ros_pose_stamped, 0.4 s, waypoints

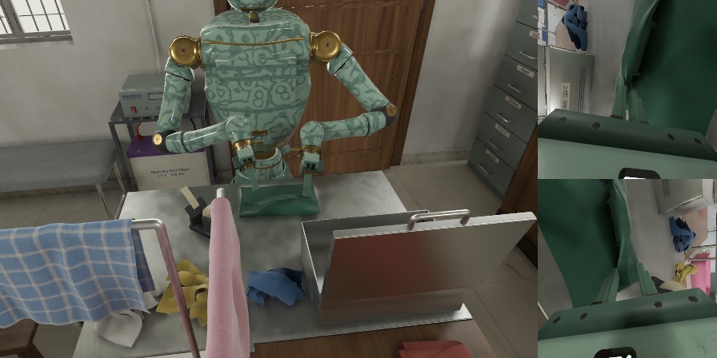R 451 -17 55, 70 25 -67, 69 3 73, 32. L 466 144 34, 76 -16 -62, -64 -3 -77, 6. Base. Camera 1381 25 769, -81 0 -59, 3 100 -3
right_pose: {position: {x: 0.4512, y: -0.0172, z: 0.0549}, orientation: {x: 0.598, y: 0.691, z: 0.355, w: 0.198}}
right_gripper: {position: 0.0321}
left_pose: {position: {x: 0.4662, y: 0.1437, z: 0.0336}, orientation: {x: -0.622, y: 0.652, z: -0.359, w: 0.244}}
left_gripper: {position: 0.0064}
base: {forward: 0.0000, left: 0.0000, turn_left: 0.000}

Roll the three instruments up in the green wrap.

right_pose: {position: {x: 0.4558, y: -0.0200, z: 0.0783}, orientation: {x: 0.633, y: 0.714, z: 0.278, w: 0.113}}
right_gripper: {position: 0.0451}
left_pose: {position: {x: 0.4662, y: 0.1438, z: 0.0336}, orientation: {x: -0.622, y: 0.652, z: -0.359, w: 0.244}}
